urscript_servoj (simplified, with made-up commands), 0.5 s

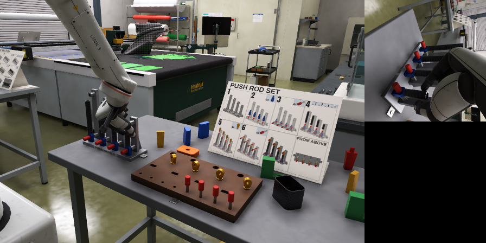R joints -3 20 126 -69 -40 0, 629 149 80, 64 -2 -77, 0 100 -2, 15, tips 21 40 176, 22 88 178, 10 64 91, -14 60 81, -32 59 73. Torso joints 574. Base. Camera -53 -539 462, 79 51 -33, 55 -83 2
servoj([-0.0482, 0.3560, 2.1959, -1.2118, -0.7052, -0.0003])
rq_move(228)
set_thumb([0.021, 0.040, 0.176])
set_index([0.022, 0.088, 0.178])
set_middle([0.010, 0.064, 0.091])
set_ring([-0.014, 0.060, 0.081])
set_little([-0.032, 0.059, 0.073])
set_torso([0.574])
set_base([0.000, 0.000, 0.0000])

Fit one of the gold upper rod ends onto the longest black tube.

servoj([-0.0080, 0.2013, 2.3133, -1.2320, -0.6697, 0.0443])
rq_move(205)
set_thumb([0.022, 0.033, 0.176])
set_index([0.021, 0.099, 0.178])
set_middle([0.009, 0.063, 0.102])
set_ring([-0.014, 0.057, 0.093])
set_little([-0.030, 0.056, 0.083])
set_base([0.000, 0.000, -0.0004])
